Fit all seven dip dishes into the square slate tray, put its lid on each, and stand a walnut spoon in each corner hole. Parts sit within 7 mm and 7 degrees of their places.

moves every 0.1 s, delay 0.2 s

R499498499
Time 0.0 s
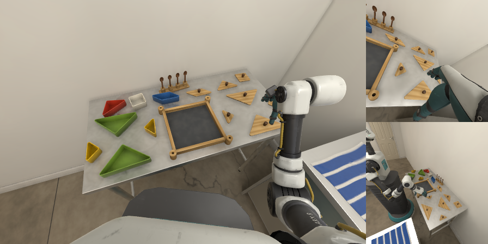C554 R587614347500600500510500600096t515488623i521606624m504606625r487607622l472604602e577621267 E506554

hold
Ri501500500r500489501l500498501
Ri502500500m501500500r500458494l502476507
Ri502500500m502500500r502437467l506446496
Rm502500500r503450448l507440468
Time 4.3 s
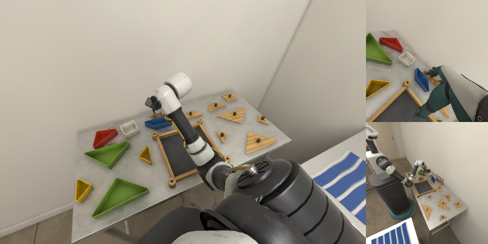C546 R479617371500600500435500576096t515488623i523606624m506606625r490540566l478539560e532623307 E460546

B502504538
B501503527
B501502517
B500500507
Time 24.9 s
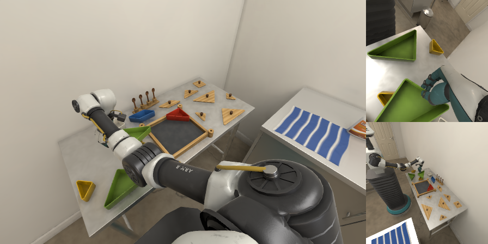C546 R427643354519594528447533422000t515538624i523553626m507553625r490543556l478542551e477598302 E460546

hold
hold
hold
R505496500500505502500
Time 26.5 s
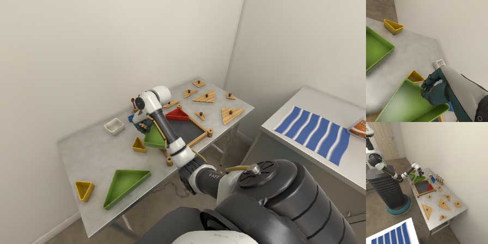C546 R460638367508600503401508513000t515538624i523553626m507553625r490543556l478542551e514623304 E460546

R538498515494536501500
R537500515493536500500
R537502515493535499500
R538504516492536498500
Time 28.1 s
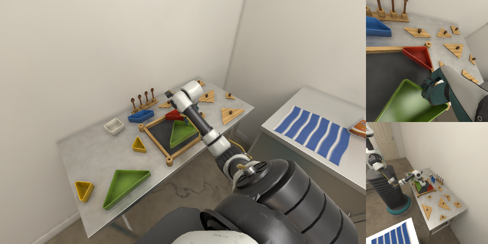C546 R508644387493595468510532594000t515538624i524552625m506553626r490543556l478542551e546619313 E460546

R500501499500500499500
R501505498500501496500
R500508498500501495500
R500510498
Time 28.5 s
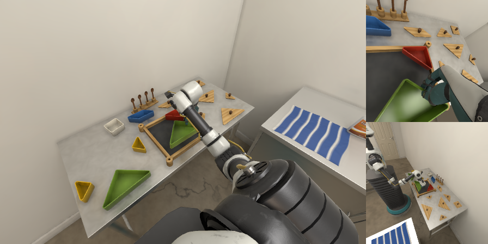C546 R508645387494595469511532594000t515538624i524552625m506553626r490543556l478542551e545619313 E460546

R499513499
R500516499
R500516498
R501513498
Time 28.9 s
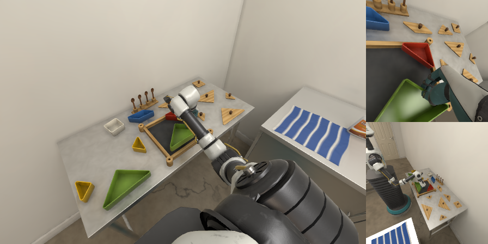C546 R508650387498595469513531594000t515538624i524552625m506553626r490543556l478542551e543621311 E460546

R501510498
R501507498
R501504498
hold
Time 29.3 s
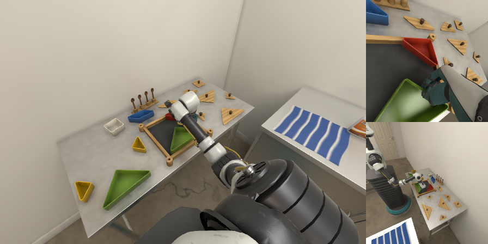C546 R508657386498595469513531594000t515538624i524552625m506553626r490543556l478542551e543622309 E460546

R500499498t502517494m499493496
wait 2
Rt501509497i499497499m500496498
R500498498t500500499i500501500m501500500
Rt500498500i500502500m500502500
R500496499t500496500i500504500m500504500
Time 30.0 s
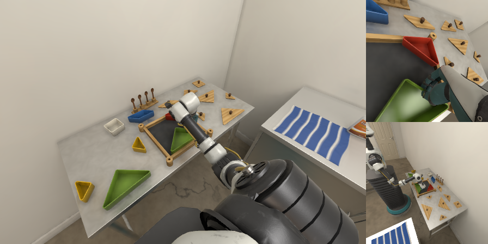C546 R509657386498595469513531594000t515538624i524552625m506553625r490543556l478542551e543622308 E460546

R500487499t500495500i501509500m500508500r500499502l500499501
R498478500501499500500t500498500i500504500m500504500l500500503
R488476503503496501500t500493500i499509500m500509500r500498506l500499503
R476479507505492503500t500495500r500499504
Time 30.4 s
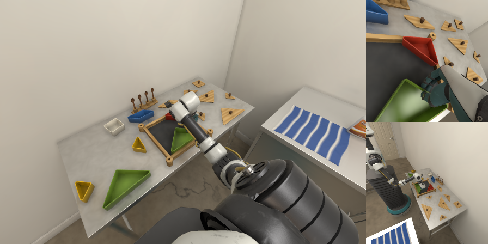C546 R509656386498595468513532594009t515534624i525557625m506558625r490543556l478541551e543622309 E460546

R462485513509487505500l501498504
R451490519512484507500r500500502
R444495521513482507500l501499503
R442497521514480506500r500500502
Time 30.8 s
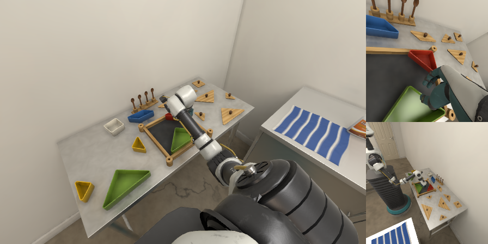C546 R500648390497597476501524597023t515528624i524566625m506566625r490541561l478540555e537621311 E460546

R442499521514479505500r500500502l500500502
R443501521515480505500r500500502
R443504521515481504500r500500502
R445506520515481503500
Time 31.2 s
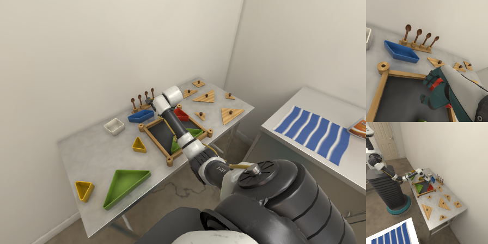C546 R476647400493599492472505596024t515527624i524566625m506566625r490541564l479539558e521620311 E460546

R450506518514483502500r500499501
R459506514511486501500
R471505510508490501500
R482503506506493501500
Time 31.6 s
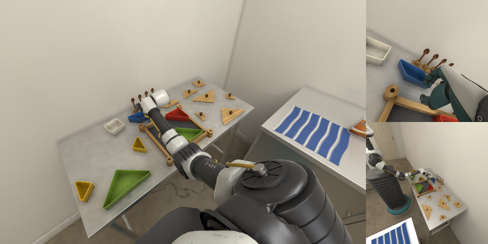C546 R453649409489599510447486584024t515527624i524566625m506566625r490541566l478539559e507613313 E460546

R491501502
hold
hold
hold
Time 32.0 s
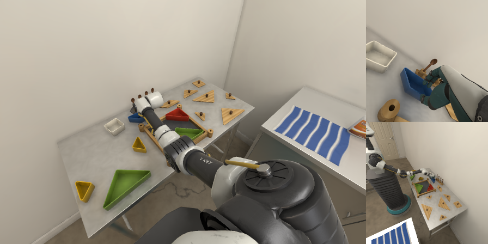C546 R444652413487598517439479576024t515527624i524566625m506566625r490540566l478539559e501608316 E460546

R501507499t500504500i500495500m500495500
R501516499
R502518499501499500500t500504500i500495500m500495500
R501515498t500504500i500495500m500495500
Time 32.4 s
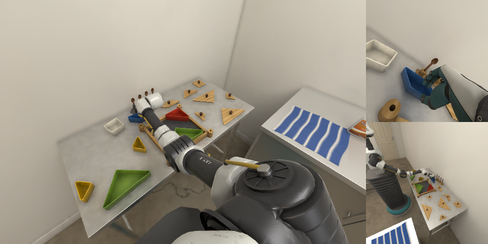C546 R444654413486598517439479576020t515529624i524564626m506564626r490540566l478539559e501608316 E460546

R501508498t500504500i500495500m500495500
R500502498t500504500i500494500m500494500
Rt500504500i500494500m500494500
Rt500504500i500494500m500494500
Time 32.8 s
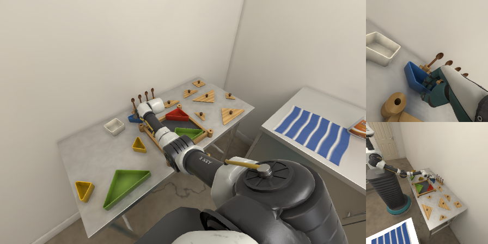C546 R444660413486598517438478575009t515534624i524557626m506558626r490540566l478539559e501608316 E460546

Rt500504500
Rt500502499i499497499m500498499
Rt501509497i499495498m500496497r500501498l501500499
Rt502515494i498493496m499493495r500500497l501500497
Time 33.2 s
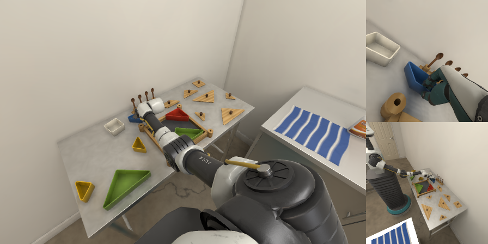C546 R444660413486598517438478575001t515536625i524552626m506552626r490540566l478539559e501607316 E460546

Rt502517494i498492497m499493496r500500497
R500496498t502517494i498492497m499492496r500500497l501500497
R500488498r500500497
R500480498r500500497l500500498
R500474499500500500500i497491496r500500497l500500498
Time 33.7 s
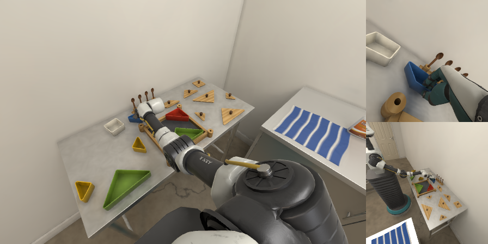C546 R445660413486598517438478575000t515538624i524552626m506552625r490540562l479539556e501608316 E460546

R500472499
R500474499r500501497l500501498
R500478498
R500487498
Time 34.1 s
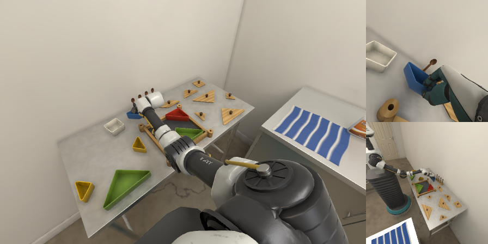C546 R445650413486598517438478575000t515538624i523552625m506552625r491540559l479539554e502608316 E460546

Rr499501499l500501499
hold
hold
R507495494r500501499l500501499
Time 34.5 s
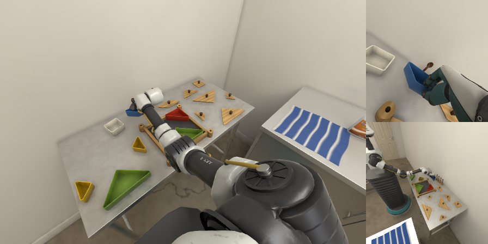C546 R445646413486598517438478575000t515538624i523552625m506552625r490541557l479541552e502608316 E460546

R516493490
R528492484501500501500
R537492480
R545494477501500502500
